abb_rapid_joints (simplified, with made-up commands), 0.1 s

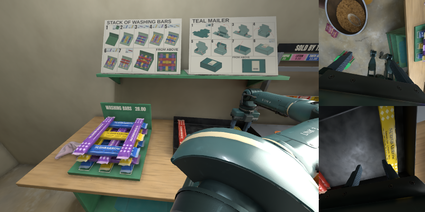R joints 79 133 -91 74 -80 83 5, -8 -740 119, 0 -1 -100, -90 -43 1, 59. L joints 144 42 -119 93 -52 98 -136, 423 228 361, 0 0 -100, 0 -100 0, 110. Torso joints 347. Base. Head -55 26. Camera 82 -75 506, 52 -74 -44, -82 -57 0
T_ROB_R: MoveAbsJ [78.5,132.7,-91.3,73.8,-80.3,82.5,4.8], v10, fine, tool0;
T_ROB_R: g_MoveTo 58.6;
T_ROB_L: MoveAbsJ [143.9,41.9,-119.1,93.4,-51.7,98.5,-135.8], v10, fine, tool0;
T_ROB_L: g_MoveTo 110.0;
Set_torso [346.7];
Set_base [0.0,0.0,0.0];
Set_head [-55.0,26.0];

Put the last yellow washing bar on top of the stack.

T_ROB_R: MoveAbsJ [81.4,128.6,-94.1,58.8,-80.5,82.9,-6.2], v600, fine, tool0;
T_ROB_L: MoveAbsJ [143.8,41.9,-119.2,93.6,-51.9,98.3,-135.7], v20, fine, tool0;
Set_torso [348.3];
